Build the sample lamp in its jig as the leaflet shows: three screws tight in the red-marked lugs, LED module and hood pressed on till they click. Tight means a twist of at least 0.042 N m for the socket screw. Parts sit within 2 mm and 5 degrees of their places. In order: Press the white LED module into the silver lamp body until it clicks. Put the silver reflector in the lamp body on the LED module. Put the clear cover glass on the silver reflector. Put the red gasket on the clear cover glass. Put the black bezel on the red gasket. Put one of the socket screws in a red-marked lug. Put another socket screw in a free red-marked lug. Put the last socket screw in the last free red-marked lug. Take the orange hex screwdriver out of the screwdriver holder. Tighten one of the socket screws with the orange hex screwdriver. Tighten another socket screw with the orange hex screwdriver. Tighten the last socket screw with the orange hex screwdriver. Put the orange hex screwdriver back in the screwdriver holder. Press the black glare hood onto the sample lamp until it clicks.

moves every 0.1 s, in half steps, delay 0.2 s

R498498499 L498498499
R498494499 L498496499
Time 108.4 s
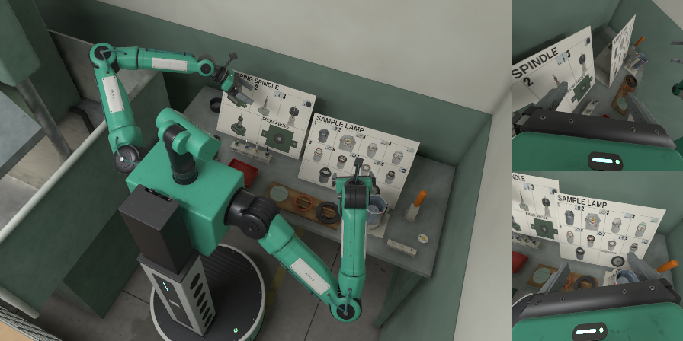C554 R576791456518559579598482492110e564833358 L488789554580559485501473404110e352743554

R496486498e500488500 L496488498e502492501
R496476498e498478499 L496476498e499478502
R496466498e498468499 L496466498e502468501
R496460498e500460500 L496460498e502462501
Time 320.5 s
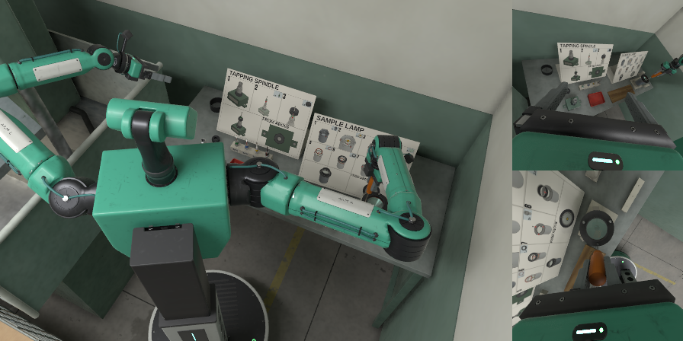C554 R595801453500600500531500405025e583724363 L412736526575559530554473420110e297691452

R498498499499392502500e502502501
R498498499500392500500
R496496498500390500500e501502503
R497496497500392500500
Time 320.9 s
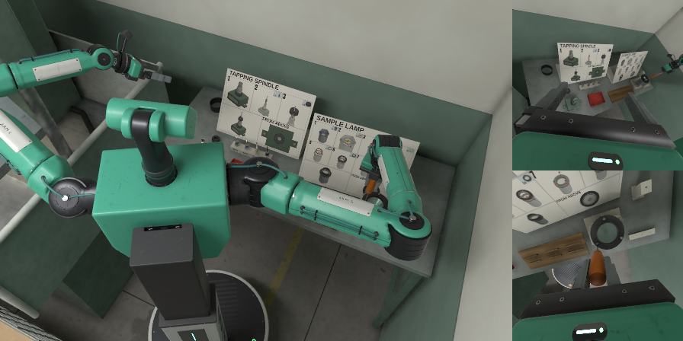C554 R595801453500600500590500457025e583724363 L412736526575559530554473420110e297691452

R497498497500392500500e500504500
R496498498499392502500
R496498498499392502500e502500505
R496496498500390500500e501502503
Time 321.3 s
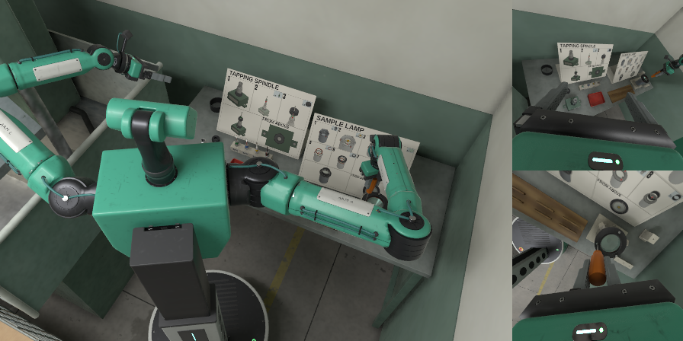C554 R594801453500600500593500538025e583724363 L412736526575559530554473420110e297691452

R497496497500390500500
R497498497500392500500e501500503
R497498497500392500500e501504503
R497498497500390500500e500502500
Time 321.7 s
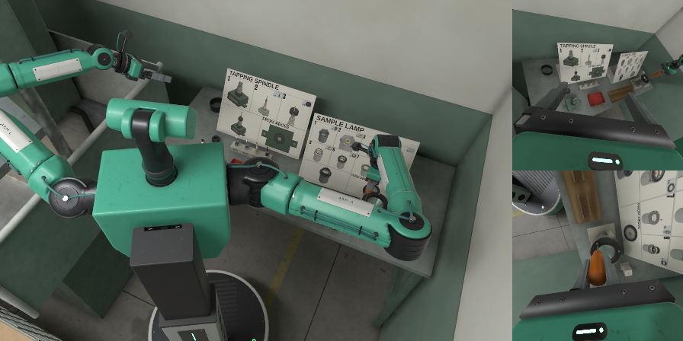C554 R594801453500600500535500594025e583723363 L412736526575559530554473420110e297691452

R497498497497392501500
R497496497497392501500e502500501
R499496497500400500500
R500498496500438500500
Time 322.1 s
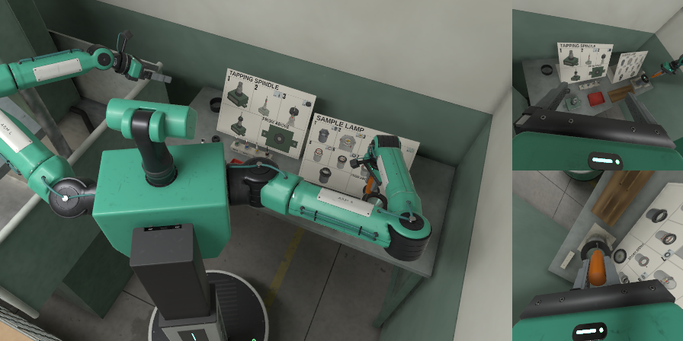C554 R594801453500600500455500589025e583723363 L412736526575559530554473420110e297691452

R497498497500478500500
hold
hold
R499502497500508500500
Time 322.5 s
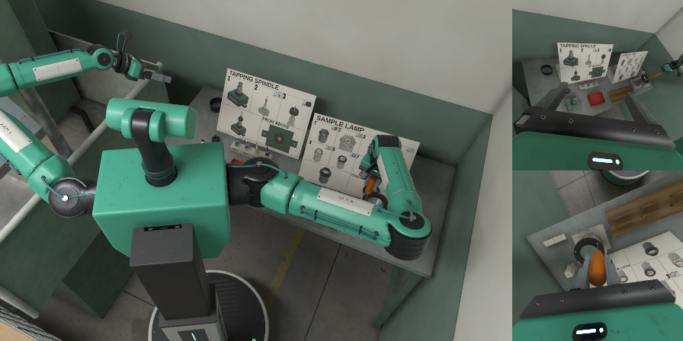C554 R594801453500600500419500558025e583723363 L412736526575559530554473420110e297691452

R501506498500522500500e503510503
R501506498501558498500
R498502499503590499500e501502503
R498500499503606499500
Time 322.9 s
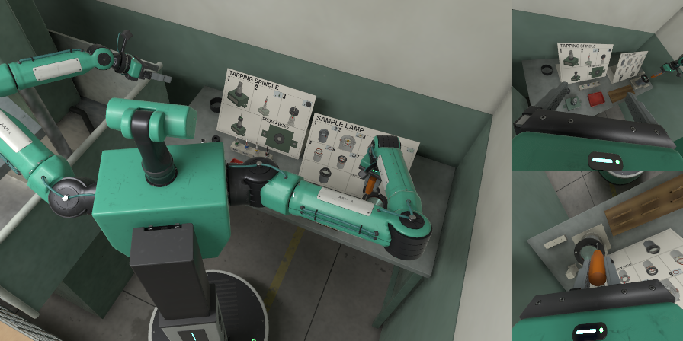C554 R594802453500600500423500564025e583724363 L412736526575559530554473420110e297691452

R498500499503610499500e500502500
R500500500503610499500
R500500500503610499500e500506500
R501500498503610499500
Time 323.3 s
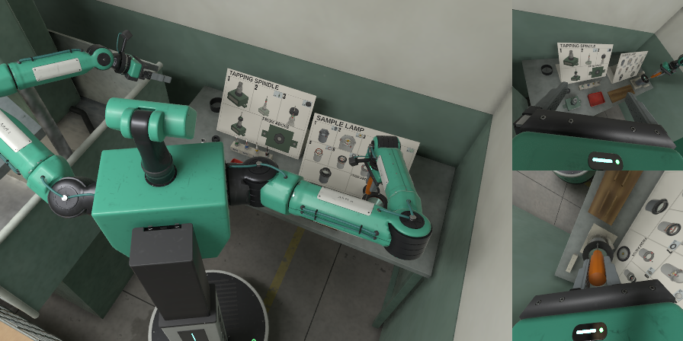C554 R594802453500600500487500599025e583724364 L412736526575559530554473420110e297691452

R501500498503604499500e500504500
R499498497500482500500e501502503
L499500497
hold
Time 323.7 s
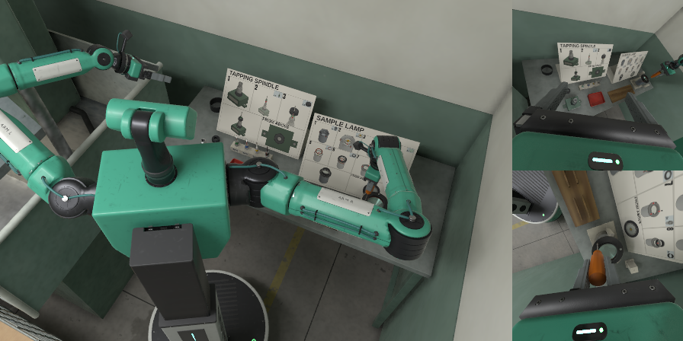C554 R594802453500600500563500578025e583724364 L412736526575559530554473420110e297691452

hold
hold
R499488497
R499480497500496500500
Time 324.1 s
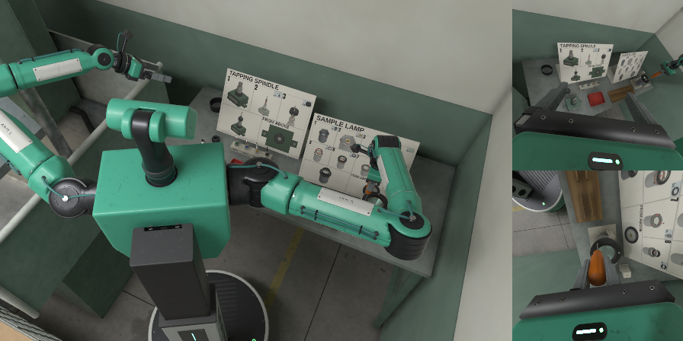C554 R594802453500600500540500592025e583724364 L412736526575559530554473420110e298691452

R499480497500476500500
R501484498500454500500e500500500
R511490494500434500500e499504497
R522496488500422500500e498502495
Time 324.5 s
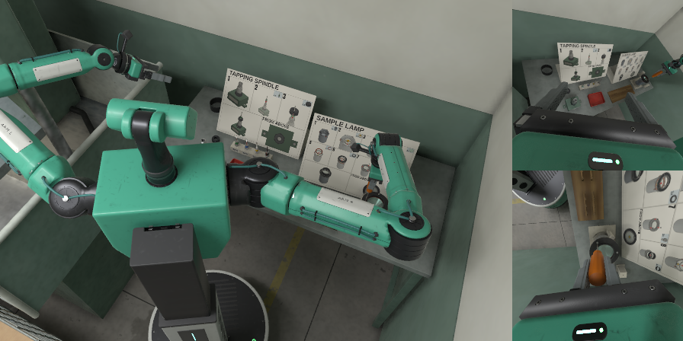C554 R594799453500600500528500596025e583723363 L412736526575559530554473420110e297691452

R529498486500418500500e498502495
R529498486500418500500e498502495
R529498486500418500500e498502495
R527496487500422500500e498500495
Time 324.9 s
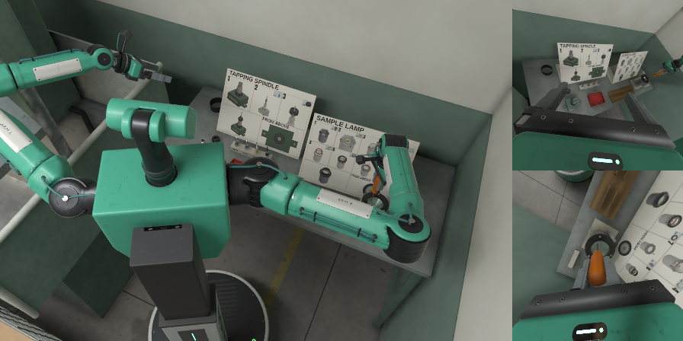C554 R600798451500600500470500596025e582724362 L412736526575559530554473420110e297691452

R522496489498436499500
R515498491498454499500
R507498494500476500500
R502498496500492500500
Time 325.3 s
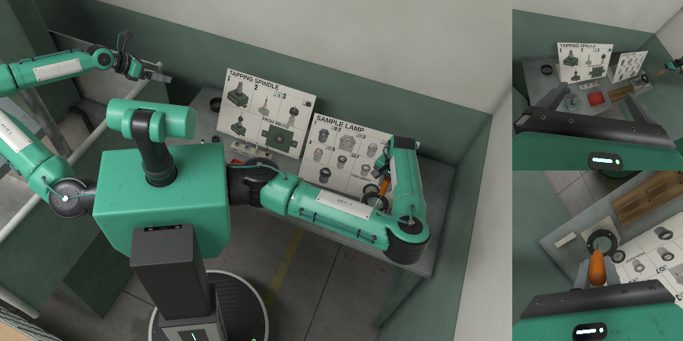C554 R605798449500600500426500567025e582724361 L412736526575559530554473420110e297691452

hold
hold
hold
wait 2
R507498488e498506495
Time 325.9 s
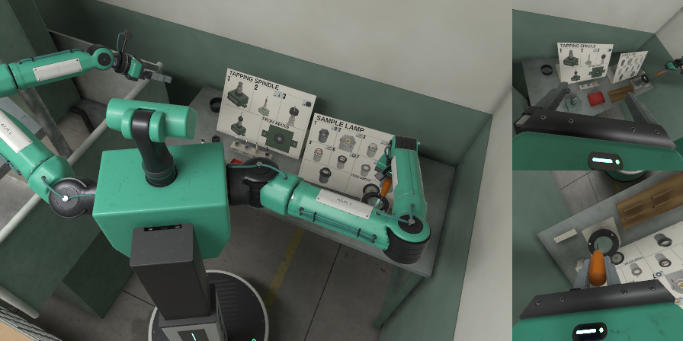C554 R606798449500600500422500562025e582724361 L412736526575559530554473420110e297691452

R517498479e495508487
R518502477
R515504480
R509506489
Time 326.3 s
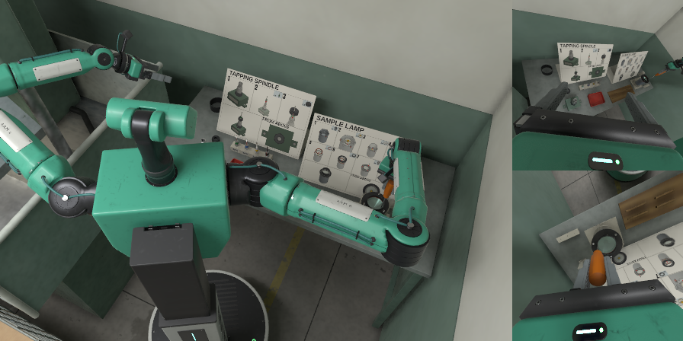C554 R609798446500600500422500562025e581725360 L412736526575559530554473420110e297691452

R502506496
R498506499500508500500
R496504498500524500500
R496504498501556498500e501502503
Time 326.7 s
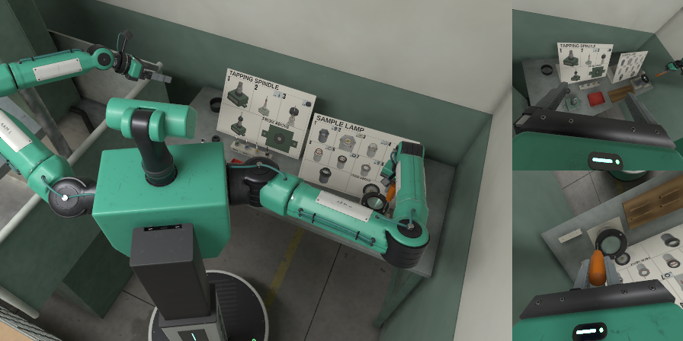C554 R611800445500600500422500563025e581725359 L412736526575559530554473420110e297691452

R498504499503586499500
R499504497502602501500e501502503
R499504497502606501500
R499504497500606500500e501498503
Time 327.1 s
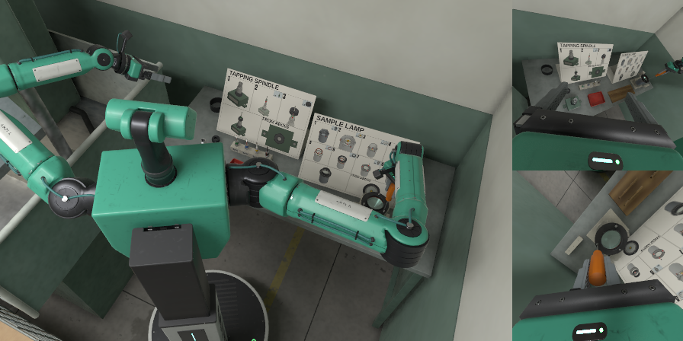C554 R610800445501600500460500592025e581724359 L412736526575559530554473420110e298691452

R499504497500604500500
R500504496500606500500e502502501
R500504496500604500500
R502506496500604500500e502496505
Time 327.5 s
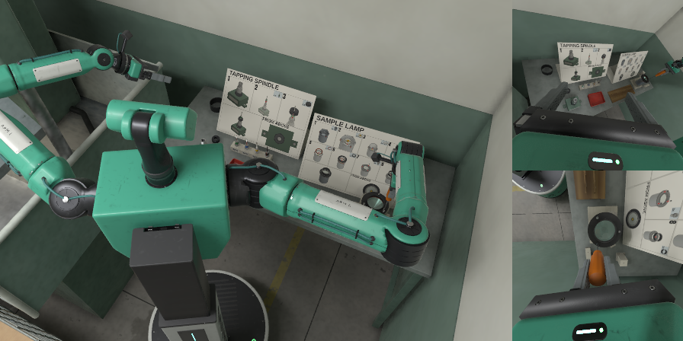C554 R611800445500600500537499593025e581723359 L412736526575559530554473420110e298692452

R502504496501606498500
R502504496499606497500e502498505
R501504498498604499500
R501504498500604500500e503502503
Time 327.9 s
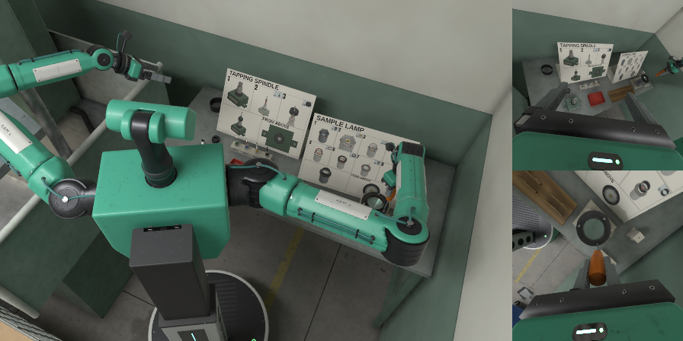C554 R611800445500600501592499539025e581723360 L412736526575559530554473420110e298691452

R499504497501606498500
R497504497501606498500e501498503
R497504497501604498500
R497504497500606500500e501498503
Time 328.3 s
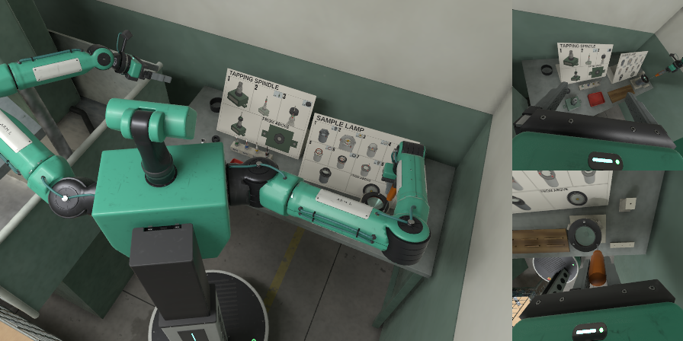C554 R611800445500600500593500462025e581722360 L412736526575559530554473420110e298691452

R496504494500604500500
R496504494500604500500e500498500
R496504494502606501500
R498504495500604500500e501496503
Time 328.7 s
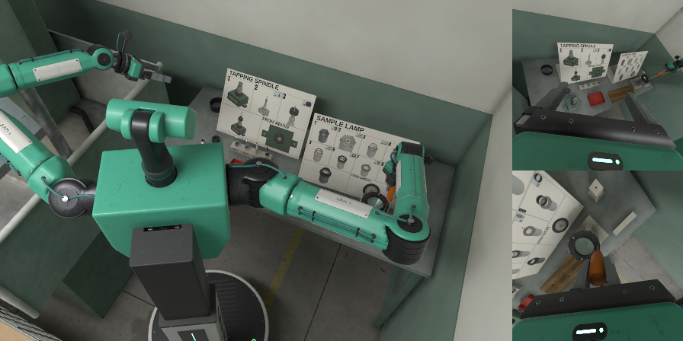C554 R611800445501600500539500408025e581721360 L412736526575559530554473420110e298691452

R498504495499606502500
R498504495499606502500e503500503
R497504497500604500500 L499498497
R497504497500606500500
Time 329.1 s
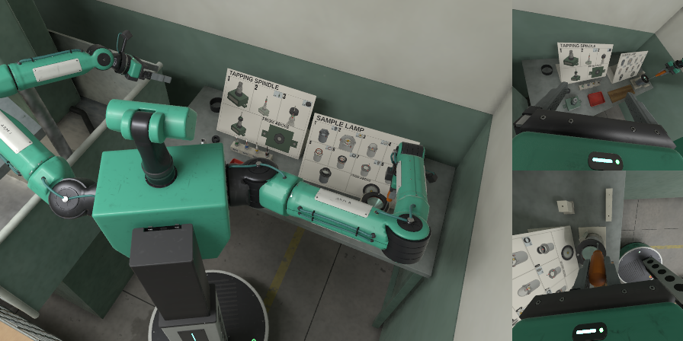C554 R611800444501600501462501408025e581720360 L412736526575559530554473420110e298691452

R497504497500604500500e502498505
R497504497500604500500
R497504497500598500500
R497504497499562502500
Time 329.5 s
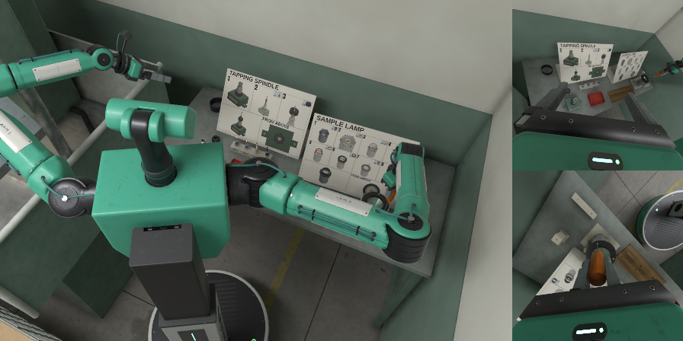C554 R611800444501600501408501462025e581719360 L412737526575559530554473420110e297691452

R497504497499522502500e503506503
hold
hold
R499496497499492502500
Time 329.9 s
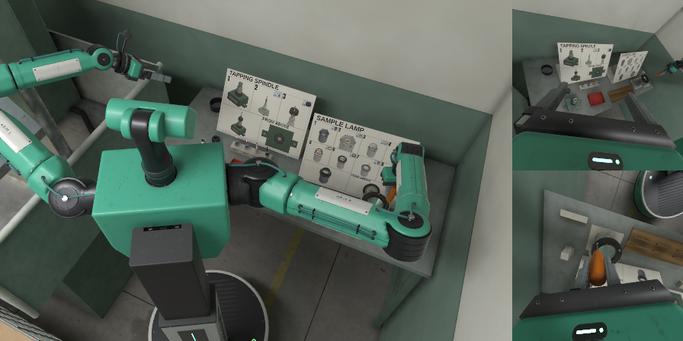C554 R611801444501600500400501498025e581718360 L412736526575559530554473420110e297691452

R498490499499476502500
R498490499500442500500e500502500
R497494497500410500500e499506497
R498496495500396500500
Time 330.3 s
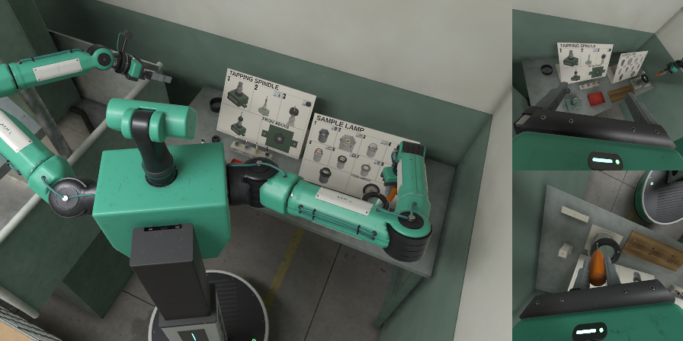C554 R611800445500600500401500484025e581719360 L413736526575559530554473420110e297691452

R500496496500392500500e501504503
R499498497499392502500e502508501
R498498499499392502500e502508501
R500498500500392500500e502508501
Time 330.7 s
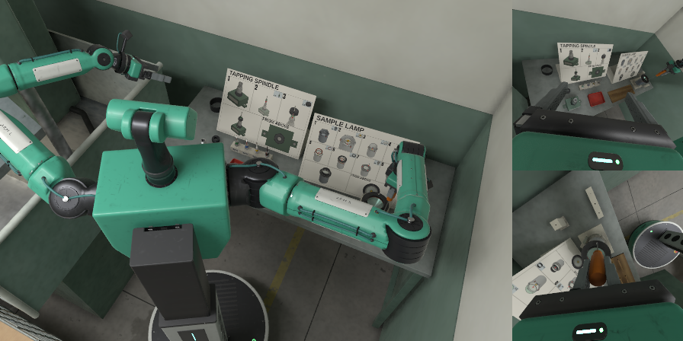C554 R611799444500600500442500419025e581719360 L412736526575559530554473420110e297691451

R501498498500390500500
R499496497500390500500e502508501
R498496499500392500500
R498498499500392500500e501504503
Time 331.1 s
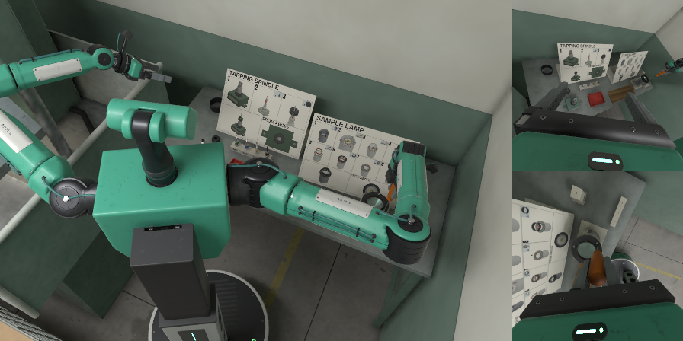C554 R611799444500600500520500402025e581721360 L412736526575559530554473420110e297691452

R498498499500392500500e501506503
R498496499499392502500e502510501
R496496498499392502500
R496498498500390500500e501504503
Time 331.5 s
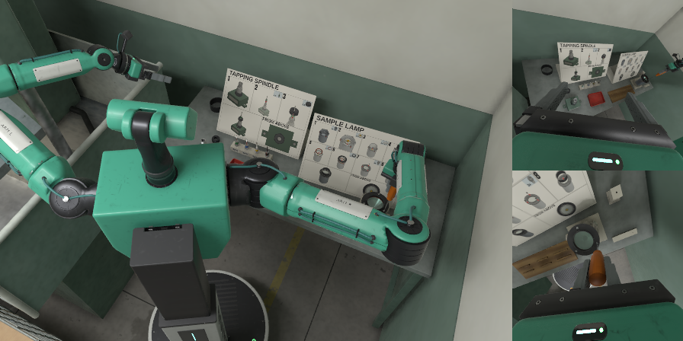C554 R611799445500600500585500448025e581722359 L412736526575559530554473420110e297691451

R496498498500390500500e500506500
R496498498499392502500e502508501
R497498497499392502500
R499498497499392502500e502506501
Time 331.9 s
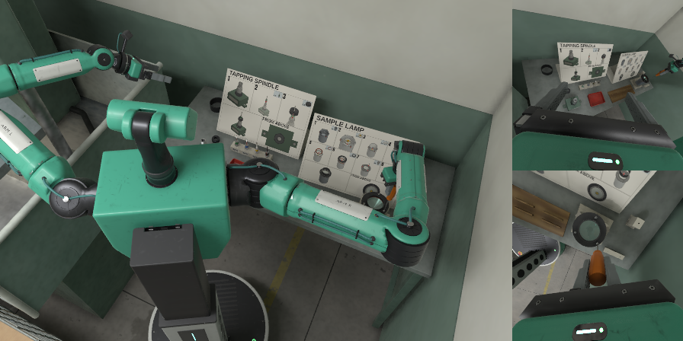C554 R611799445500600500596500528025e581723359 L412736526575559530554473420110e297691451

R496498498499392502500
R496496498500390500500e500504500
R497498497500392500500
R497496497499392502500e500504500
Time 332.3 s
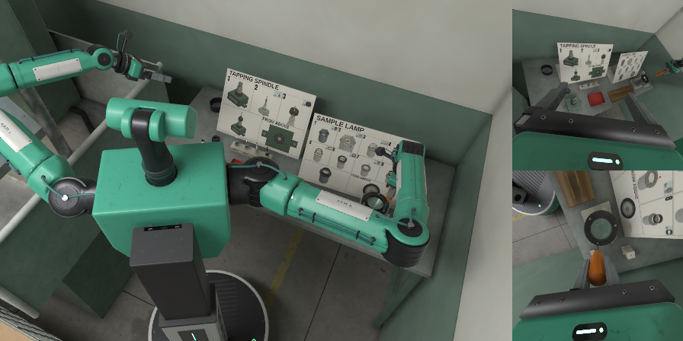C554 R611799445500600500545500589025e581724359 L412736526575559530554473420110e297691452

R497496497499390502500
R499498497500390500500e500504500
R497498497500398500500e501506498
R497498497500438500500
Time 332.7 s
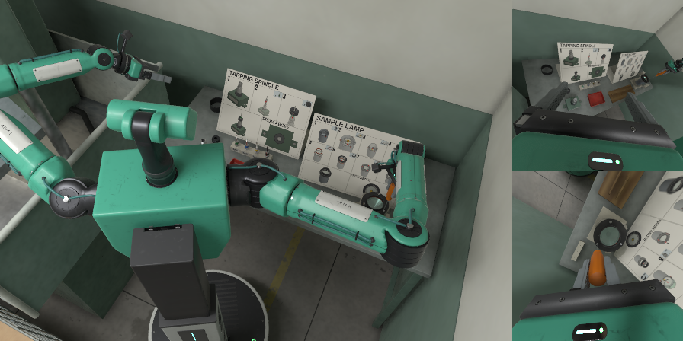C554 R611799445500600500465500594025e581724359 L412736526575559530554473420110e297691451

R499498497498478499500
hold
R499496497500500500500
R497496497
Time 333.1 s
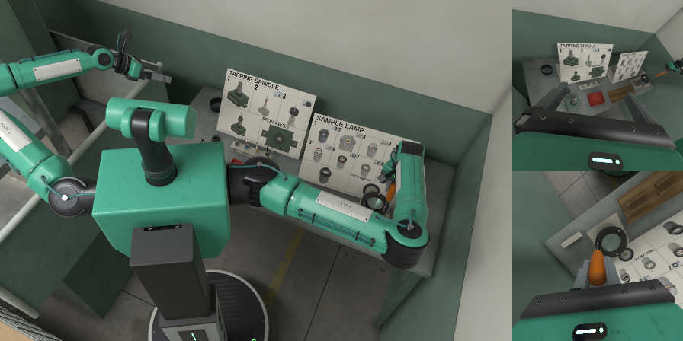C554 R611800445500600500432500574025e581725359 L412736526575559530554473420110e297690452

R497498497
R497504497500510500500
R499510497500524500500
R498508499501556498500e501504503
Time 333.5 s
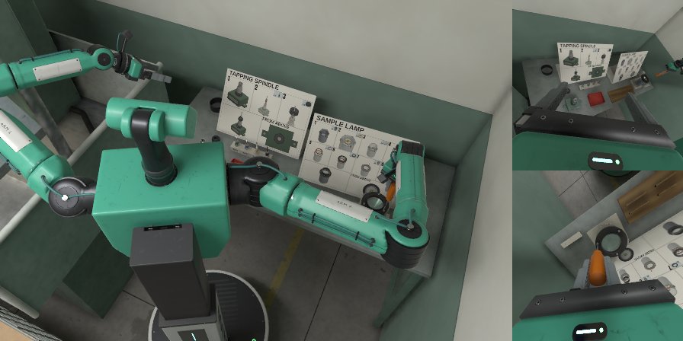C554 R611800445500600500433500574025e581725359 L412736526575559530554473420110e297690452

R498504499503590499500e500506500
R499504497503606499500
R501504498503610499500e501498503
R501504498501610498500
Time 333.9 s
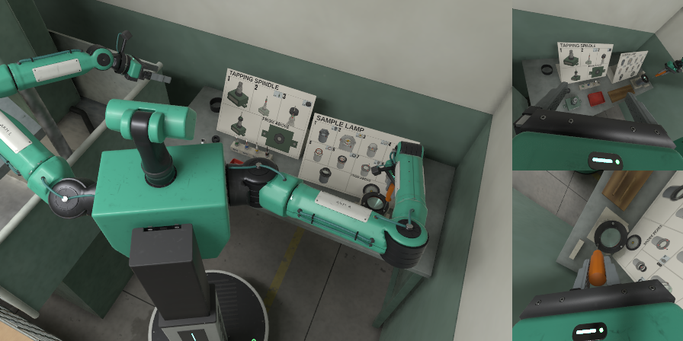C554 R610801445500600500478500597025e581725359 L412736526575559530554473420110e297691452

R503504497500610500500e503504503
R503504497501610498500
R503504499501610498500e502496505
R503504499501608498500e503500508
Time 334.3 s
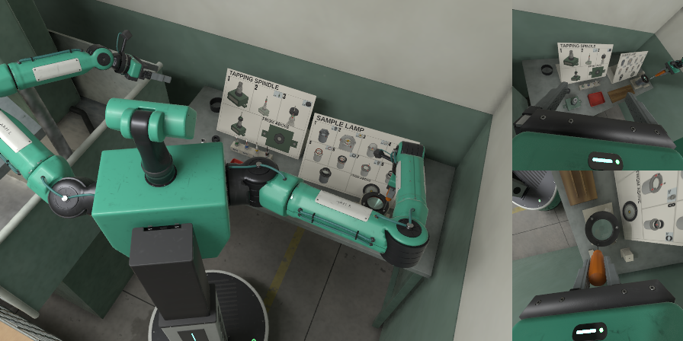C554 R611801445500600501557500582025e581725359 L412736526575559530554473420110e297691452

R500504500499610497500
R499504497501610498500e501498503
R497504497501608498500
R496504494500610500500e500500500
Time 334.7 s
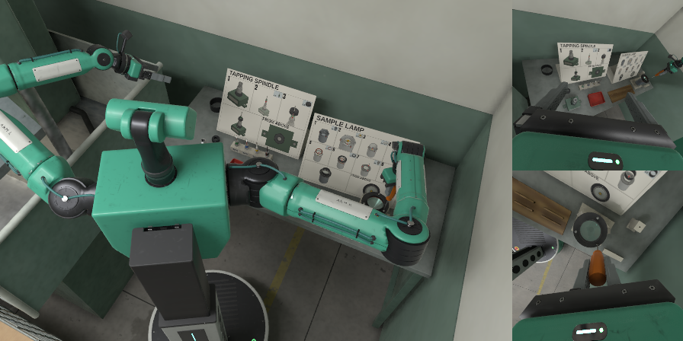C554 R611801445500600500599500515025e581724360 L412736526575559530554473420110e297691452

R497504492500608500500
R497504492500610500500e500498500
R497504490500610500500
R499504493500610500500e502500505
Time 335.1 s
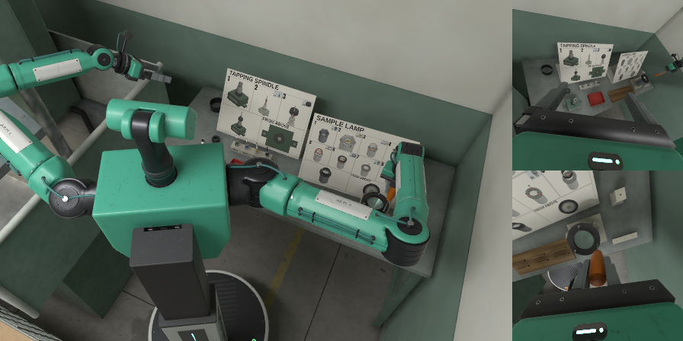C554 R611801445501600501578500438025e581723359 L412736526575559530554473420110e297691452

R500504494499610502500
R502504496500610500500e504500506
R500504496500610500500
R499504497498610499500e503494508
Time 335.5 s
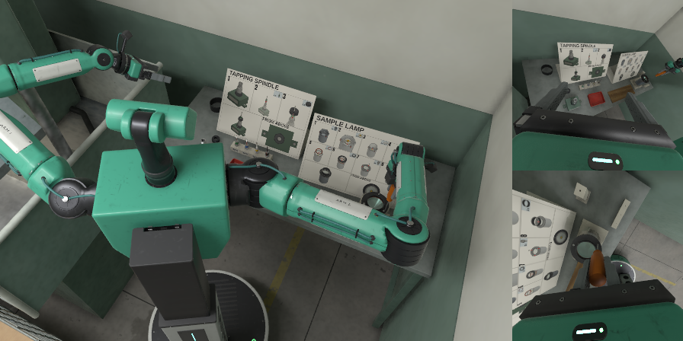C554 R611801444500600501508501400025e581722359 L412736526575559530554473420110e297691452

R496504498498608499500
R496504498500610500500e502498505
R497504497500610500500
R497504497500610500500e502500501
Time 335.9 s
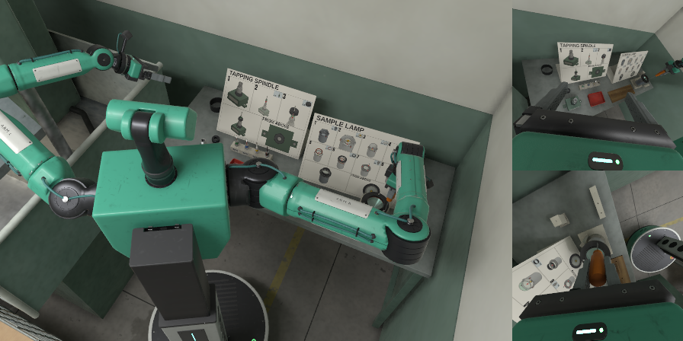C554 R611801445501600500432501427025e581721360 L412736526575559530554473420110e297691452

R495504496500602500500
R497504497500564500500
R497504497499522502500
hold
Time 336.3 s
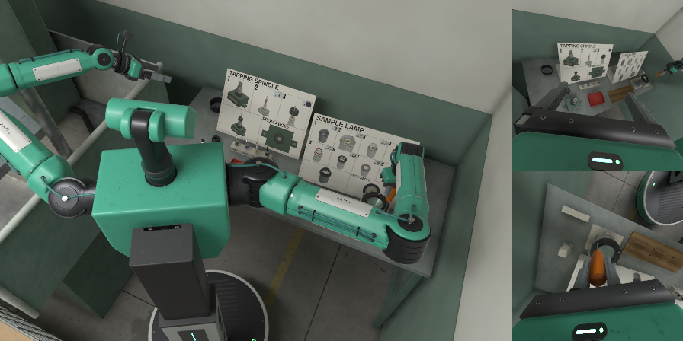C554 R611801445501600500400501494025e581720360 L412736526575559530554473420110e297691452

hold
R499496497499492502500
R499490497499476502500
R499490497500442500500e499506497
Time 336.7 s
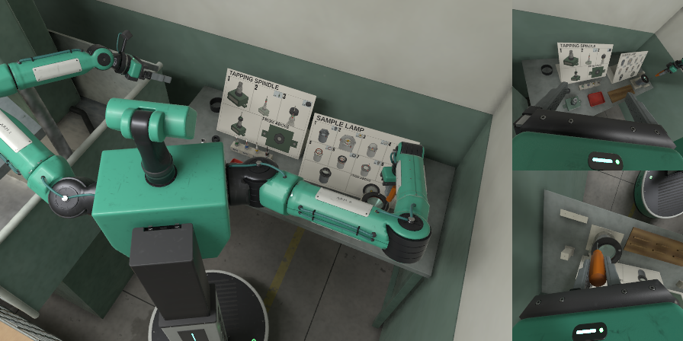C554 R611801445501600500400501497025e581720360 L412736526575559530554473420110e297691452

R498494495500410500500e499508497
R497496497500396500500e500506500
R499496497500392500500e501508498
R499498497500392500500
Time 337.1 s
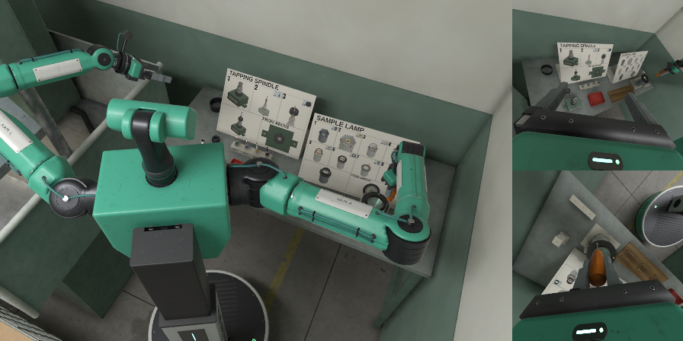C554 R611800444500600500414500449025e581721359 L412736526575559530554473420110e297691452

R499498497499392502500e501500503
R499498497499392502500e501506503
R500496500500392500500e502512501
R500496500500392500500
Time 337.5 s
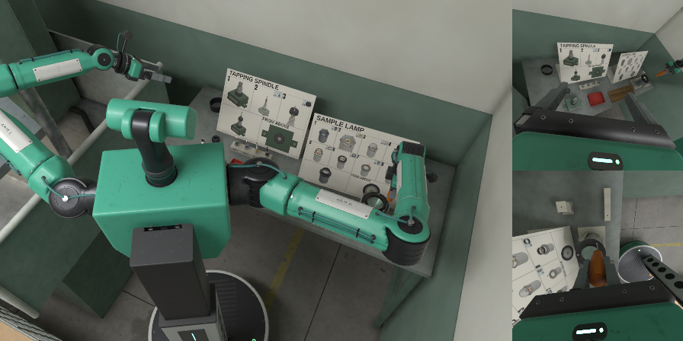C554 R611800444500600500479500402025e581721359 L412737526575559530554473420110e297691452

R498498499500390500500e501500503
R499498497500392500500e501504503
R498496499499392502500e502510501
R496498498499390502500
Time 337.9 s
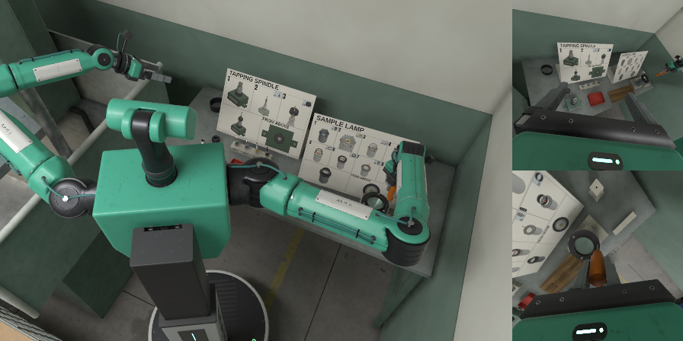C554 R611800445500600500557500418025e581722359 L412737526575559530554473420110e297691452

R496498498500392500500e501502503
R498498499500392500500e501504503
R498496499499392502500e502510501
R496496498499392502500
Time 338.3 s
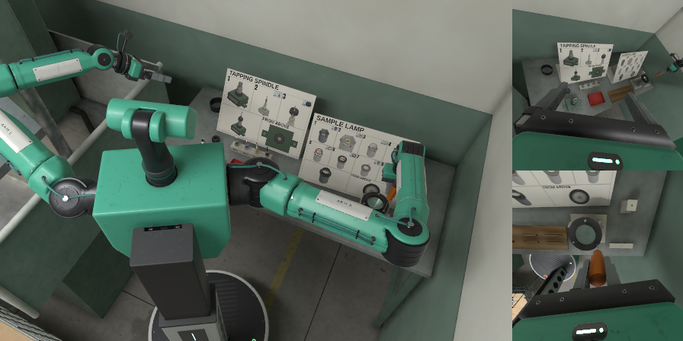C554 R611800445500600500599500487025e581723359 L412736526575559530554473420110e297691452

R497498497500392500500e501502503
R497500497500392500500
R496498498499390502500e501504503
R497496497499390502500e501504503
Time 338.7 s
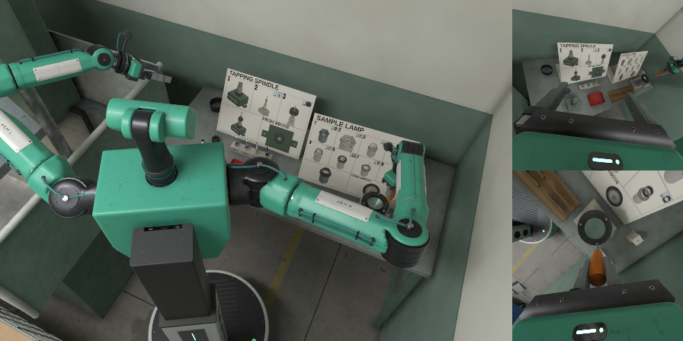C554 R611800445500600500577499563025e581724359 L412737526575559530554473420110e297691452

R497496497499392502500e501508498
R497496497500392500500
R497498497500390500500e501500503
R497500497497392501500e500504500
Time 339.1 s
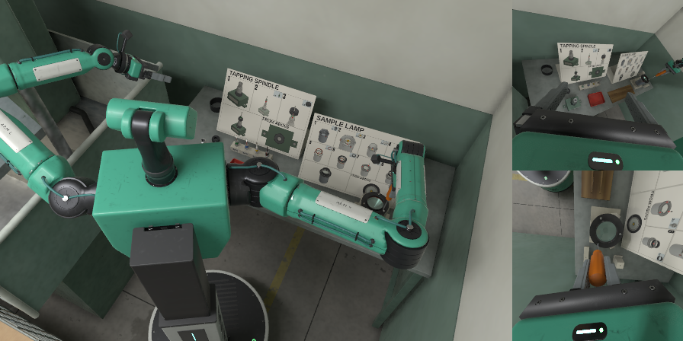C554 R611799445500600500506500600025e581725359 L412736526575559530554473420110e297691452

R497496497499400502500
R497496497500436500500
hold
R499498497500496500500
